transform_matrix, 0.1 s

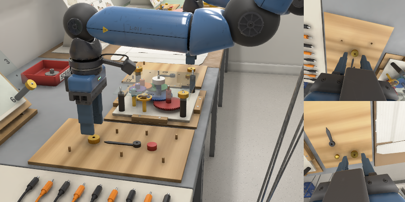R 382 -302 53, 0 0 -100, 0 -100 0, 42. L 533 209 54, 0 0 -100, 0 -100 0, 42. Base. Camera 231 913 440, 21 -89 -40, -97 -22 -1
right matrix: 1.000 -0.003 0.000 0.382 -0.003 -1.000 0.000 -0.302 0.000 0.000 -1.000 0.053; gripper: 0.042
left matrix: 1.000 0.003 -0.003 0.533 0.003 -1.000 -0.001 0.209 -0.003 0.001 -1.000 0.054; gripper: 0.042
base: 0.000 0.000 0.000

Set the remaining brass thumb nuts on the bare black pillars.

right matrix: 1.000 -0.003 0.000 0.382 -0.003 -1.000 0.000 -0.302 0.000 0.000 -1.000 0.049
left matrix: 1.000 0.002 -0.003 0.533 0.002 -1.000 -0.001 0.208 -0.003 0.001 -1.000 0.050
